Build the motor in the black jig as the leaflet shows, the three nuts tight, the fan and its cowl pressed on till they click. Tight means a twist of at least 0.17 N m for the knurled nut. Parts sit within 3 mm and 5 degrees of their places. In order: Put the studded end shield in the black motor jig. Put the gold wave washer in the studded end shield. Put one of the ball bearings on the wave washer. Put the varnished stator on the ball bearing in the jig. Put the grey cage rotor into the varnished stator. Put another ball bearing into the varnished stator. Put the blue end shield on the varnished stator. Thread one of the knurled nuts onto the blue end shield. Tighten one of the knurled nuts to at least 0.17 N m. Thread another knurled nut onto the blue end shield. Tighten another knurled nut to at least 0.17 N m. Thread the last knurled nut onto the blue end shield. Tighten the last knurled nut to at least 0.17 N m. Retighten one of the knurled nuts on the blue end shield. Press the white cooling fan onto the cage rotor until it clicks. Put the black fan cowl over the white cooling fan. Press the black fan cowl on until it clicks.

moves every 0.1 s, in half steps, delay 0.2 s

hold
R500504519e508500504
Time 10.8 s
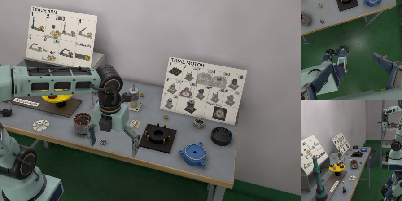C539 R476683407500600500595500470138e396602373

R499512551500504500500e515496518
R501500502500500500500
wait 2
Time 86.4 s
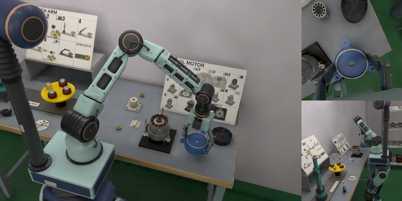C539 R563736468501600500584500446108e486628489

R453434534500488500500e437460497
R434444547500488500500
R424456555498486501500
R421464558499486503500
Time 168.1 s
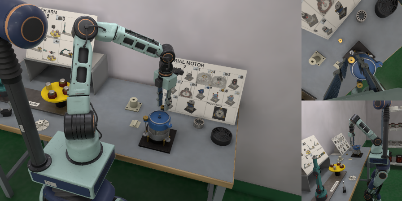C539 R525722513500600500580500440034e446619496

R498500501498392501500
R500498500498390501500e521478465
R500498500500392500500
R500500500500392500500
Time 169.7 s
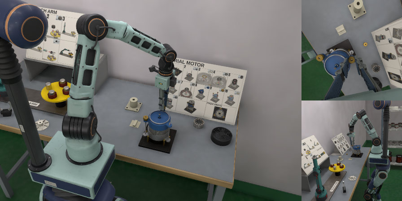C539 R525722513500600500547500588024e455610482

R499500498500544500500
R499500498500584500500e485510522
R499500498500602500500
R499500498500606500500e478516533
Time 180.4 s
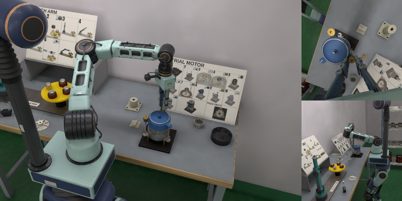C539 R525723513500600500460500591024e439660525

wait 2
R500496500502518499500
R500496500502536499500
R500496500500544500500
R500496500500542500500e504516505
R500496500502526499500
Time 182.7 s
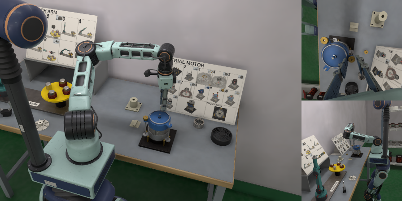C539 R525722513500600500492500600034e439662526

R500502500500438500500e498482494
R500500500498410501500
R500500500498400501500e496468489
R500500500500400500500
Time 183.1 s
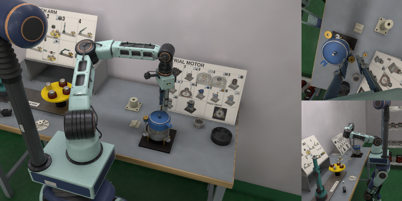C539 R525722513500600500454500589034e439659525

R500500500500400500500e495468487
R499500498497400499500
R500500500497400499500
R500500500500400500500e500464481
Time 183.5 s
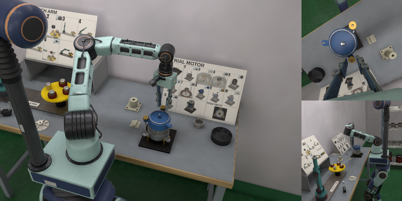C539 R525722513500600500403500525034e438651522

R500500500500400500500
R500500500498400501500
R498498501498400501500e501462478
R500500500500402500500
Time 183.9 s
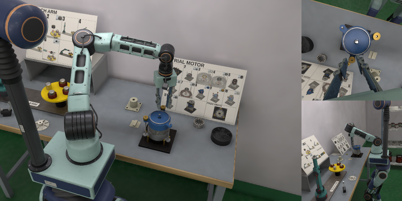C539 R525722513500600500408500460034e439643517

R500500500499400498500e504462475
R499500498499422498500
R500500500500462500500
hold
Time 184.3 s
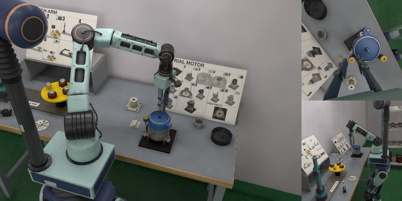C539 R525722513500600500454500411034e439635512

hold
hold
R500500500500502500480
R500500500
R500500500500500500500
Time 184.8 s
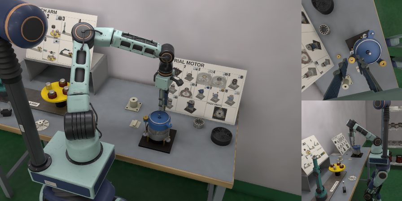C539 R525722513500600500458500409034e440634512

hold
hold
hold
R500500500500510500500
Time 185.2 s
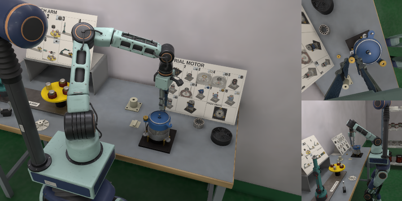C539 R525722513500600500458500409024e440634512

R500500500500528500500
R500500500500540500500
R498500501500544500500e495522515
R500498500500534500500
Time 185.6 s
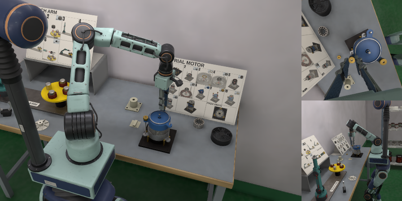C539 R525722513500600500442500418024e439636513

hold
R500498500500504500500
hold
hold
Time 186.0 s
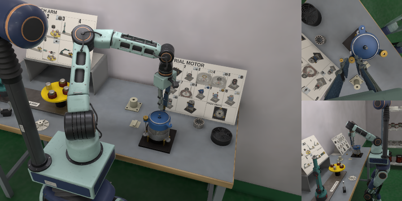C539 R525722513500600500431500428024e439638515

hold
hold
R500500500
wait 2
R498500501500518500500
R498500501500536500500
R500500500500542500500e496522514
R500500500500542500500
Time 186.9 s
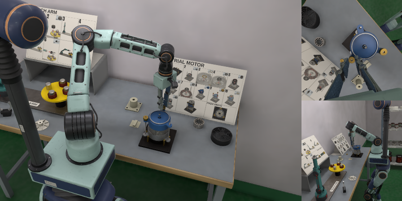C539 R525722513500600500419500441024e439640515

R500500500500526500500
R500500500500508500500
hold
hold
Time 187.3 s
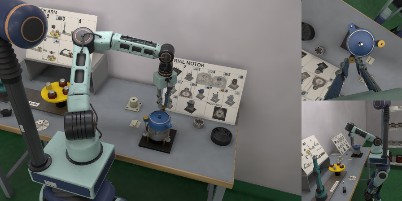C539 R525722513500600500411500454024e439642517

hold
hold
R500502500
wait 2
R500502500502530499500
R500502500502558499500
R500502500500570500500e498532518
R500502500500572500500
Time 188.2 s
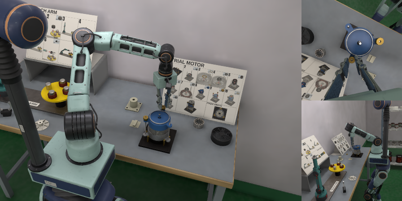C539 R525723513500600500404500473024e438644518

R501502502500572500500
R501502502500572500500e499530515
R501502502502572499500
R500502500502568499500
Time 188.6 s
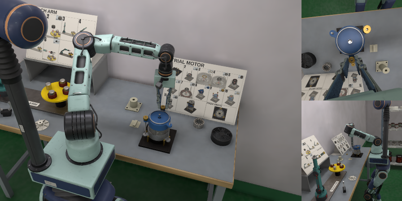C539 R525723513500600500403500525024e438650521

R500502500500542500500e501520508
R500502500500516500500
hold
hold
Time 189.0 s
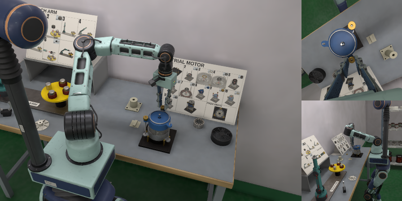C539 R525723513500600500416500554024e438654523

R500502500500502500510
hold
hold
hold
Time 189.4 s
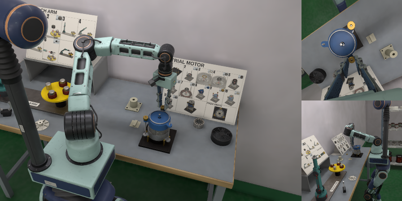C539 R525723513500600500416500554032e438654523

R500500500500476500500
R500500500498430501500e500476489
R500500500498398501500
R502498499500390500500e500460481
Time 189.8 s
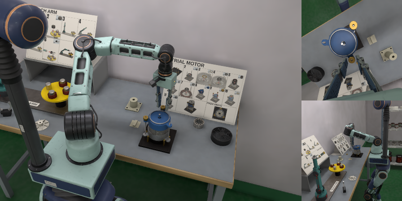C539 R525723513500600500406500533034e438652522

R500498500500388500500
R500500500497390499500
R500500500497388499500e501456474
R500500500500388500500
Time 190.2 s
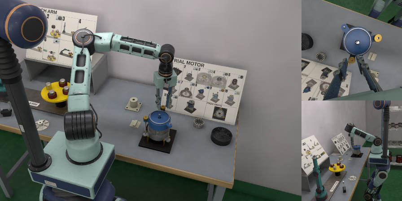C539 R525723513500600500417500444034e439642517

R500500500500388500500e508458469
R500500500500388500500
R500500500497388499500e509458467
R500500500497390499500
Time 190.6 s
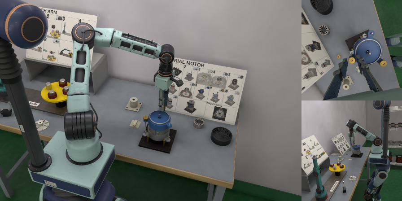C539 R525723513500600500477500403034e440632510

R500492500500414500500e508466469
R499478498500456500500
R507470502500484500500
R518472508500490500500
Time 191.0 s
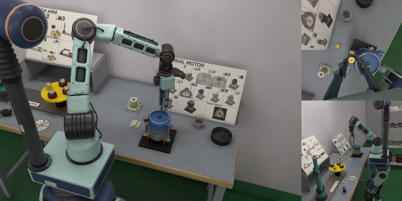C539 R525720513500600500537500407034e442625504

R532492518500488500503
R542518529500482500500
R545544541500476500503
R535562551500472500500e542544534
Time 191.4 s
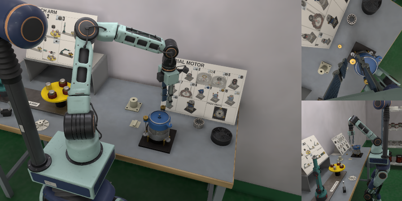C539 R531719517500600500546500411037e448626505

R519574559499470498500
R499580562499468498500
R486582556502468499500
R481582547502470499500e501536525
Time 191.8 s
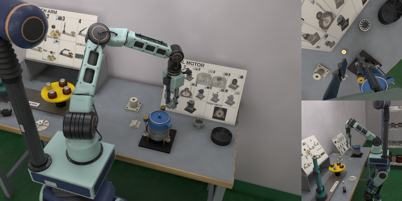C539 R536734529500600499564500423039e455636512

R484572533501478497503
R490558519502486499500
R497538503502492499500
R502520499
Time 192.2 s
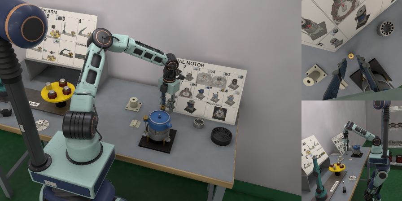C539 R532750536500600500577500436042e456643516

R498508501
hold
hold
hold
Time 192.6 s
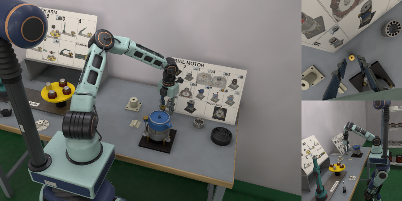C539 R532753536500600500577500437042e456643517

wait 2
R499514498
R499526498
R500530500
R501526502
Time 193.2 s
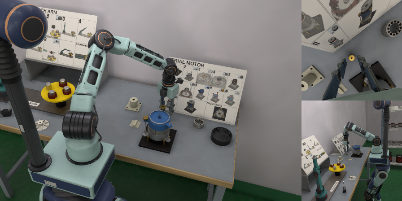C539 R532755536500600500577500437042e457644517

R500522500
R500516500
R500510500
R500504500
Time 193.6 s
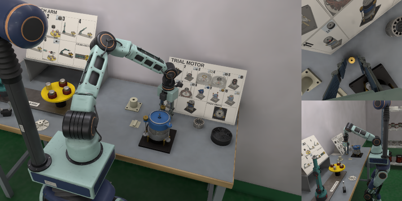C539 R532760536500600500577500437042e458647518

hold
R500500500500500500472
R500500500
hold
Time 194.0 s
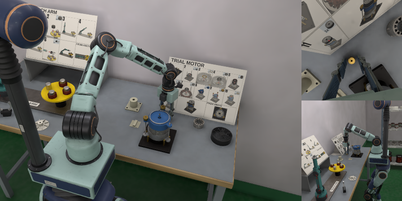C539 R532761536500600500577500437041e458647518

hold
hold
hold
hold
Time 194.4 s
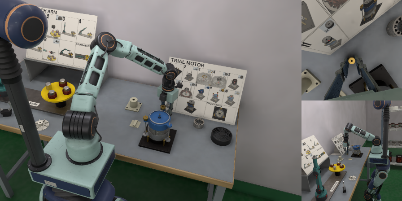C539 R532761536500600500577500437024e458647518

hold
R500478500e491494499
R500454500e485482493
R498424501e483466483
R498406501e481458477
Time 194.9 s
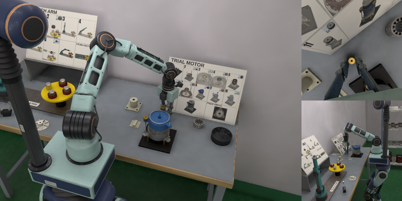C539 R532756536500600500577500437024e457645517

R500398500e482456474
R501402496498498501500e487460475
R501408480498486501500e490454467
R499416460500472500500e492448458
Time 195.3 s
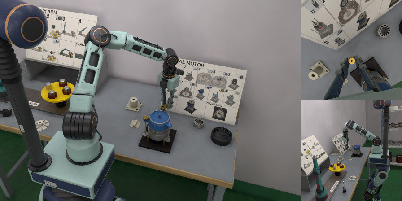C539 R532735536500600500578500437024e453636512

R497426439501466502500
R498434424499466503500
R499442413498464501500
R497446410498464501500e493448439
